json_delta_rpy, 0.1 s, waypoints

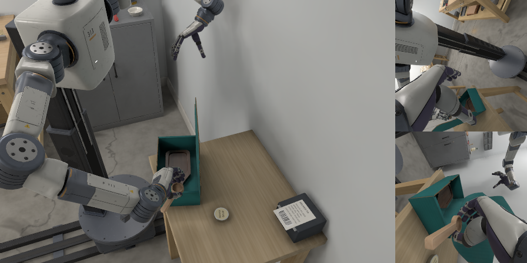R 459 -323 132, 50 40 -76, -45 88 16, 33, tips 14 21 124, 21 72 126, 4 66 124, -13 63 122, -28 65 109. L 400 206 304, 14 -45 -88, 97 25 3, 96, tips 15 12 123, 21 -106 124, 4 -106 125, -13 -107 122, -28 -104 102. Base. Camera 638 -912 989, -13 70 -70, 98 18 0

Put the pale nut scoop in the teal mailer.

{"right": {"position": {"x": -19.0, "y": 88.5, "z": 4.7}, "rotation": {"roll": -2.1, "pitch": 3.1, "yaw": 11.4}, "grip": 0.19, "thumb": {"thumb_x": 2.0, "thumb_y": 13.1, "thumb_z": -2.4}, "index": {"index_x": -0.9, "index_y": -13.2, "index_z": -2.6}, "middle": {"middle_x": 0.4, "middle_y": -1.4, "middle_z": -0.2}, "little": {"little_x": 0.0, "little_y": -0.1, "little_z": 0.0}}, "left": {"position": {"x": 0.6, "y": 0.4, "z": -0.2}, "rotation": {"roll": -0.3, "pitch": 0.2, "yaw": 0.1}}, "base": {"forward": -0.1, "left": 0.0, "turn_left": 0.0}}
